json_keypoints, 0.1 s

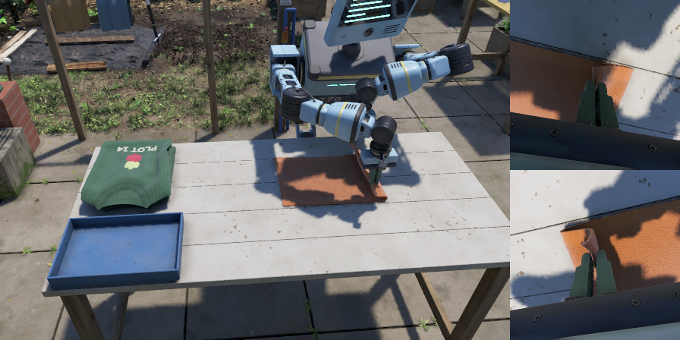R 583 11 869, 0 2 -100, 2 -100 -2, 6. L 363 -6 891, 1 -5 -100, -1 100 -5, 3. Base. Camera 1655 -469 1798, -78 5 -63, 7 100 0
{"right": {"points": [583.4, 8.4, 988.9, 582.6, 24.4, 869.2, 583.2, -1.7, 868.6]}, "left": {"points": [362.0, 0.7, 1010.6, 362.6, 5.4, 890.2, 362.9, -17.1, 891.4]}, "base": [0.0, 0.0, 0.000]}

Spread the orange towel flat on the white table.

{"right": {"points": [583.6, 8.9, 988.9, 582.8, 25.5, 869.2, 583.4, -1.9, 868.6]}, "left": {"points": [361.9, 1.0, 1010.7, 362.4, 4.9, 890.3, 362.7, -15.6, 891.4]}, "base": [0.1, -31.4, 0.000]}
